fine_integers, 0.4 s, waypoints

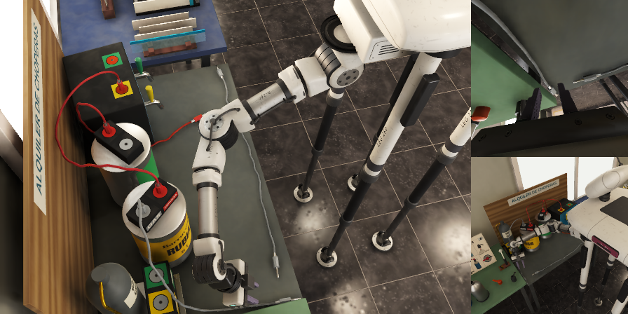R 577 434 69, -48 14 -87, -28 -96 0, 33. Base. Camera 708 740 1305, -13 -51 -85, -97 24 0
57747,43442,6948,-29383,4197,7784,3317,0,0,0

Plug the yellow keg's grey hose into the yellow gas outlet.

57552,43917,1774,-29605,2574,8535,3317,1,0,0
